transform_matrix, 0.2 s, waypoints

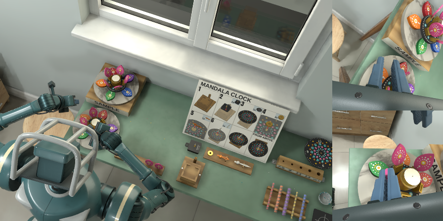R 392 118 92, 29 72 -63, 91 0 42, 3. L 487 239 124, 59 -19 -78, 29 -86 42, 16. Base. Camera -296 -405 1759, 48 13 -87, 36 -93 7
right matrix: -0.302 0.909 0.288 0.392 0.694 0.003 0.720 0.118 0.653 0.417 -0.632 0.092; gripper: 0.003
left matrix: 0.751 0.288 0.595 0.487 0.477 -0.859 -0.186 0.239 0.458 0.423 -0.782 0.124; gripper: 0.016
base: 0.000 0.000 0.000

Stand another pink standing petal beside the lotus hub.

right matrix: -0.301 0.909 0.288 0.393 0.695 0.002 0.719 0.118 0.653 0.417 -0.632 0.090; gripper: 0.000
